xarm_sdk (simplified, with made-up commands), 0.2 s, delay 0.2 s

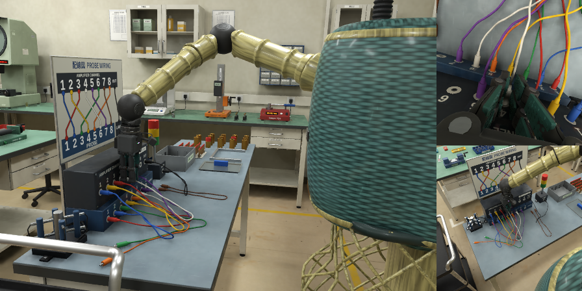R 763 -67 127, 5 0 -100, -4 100 0, 11. Base. Camera 256 945 492, 19 -95 -22, -98 -21 3
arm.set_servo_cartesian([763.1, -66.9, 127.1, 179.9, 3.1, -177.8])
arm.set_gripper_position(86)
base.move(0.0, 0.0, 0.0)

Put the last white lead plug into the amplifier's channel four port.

arm.set_servo_cartesian([762.5, -66.1, 127.7, 179.8, 3.1, -177.6])
arm.set_gripper_position(0)
base.move(-0.1, 0.0, 0.0)
